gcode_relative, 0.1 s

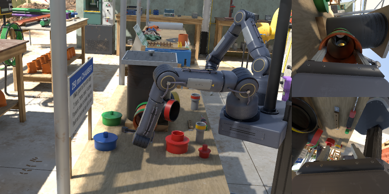R 385 -226 853, -15 70 -70, -77 -53 -37, 70. L 510 242 775, 46 -89 0, -15 -8 98, 89. Base. Camera -326 1644 1420, 49 -82 -30, -85 -53 4

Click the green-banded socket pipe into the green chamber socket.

T1 G91 G1 X-0.3 Y-0.1 Z0.1
T2 G91 G1 X0.0 Y0.0 Z0.0 A0.0 B0.0 C0.0 S79.4
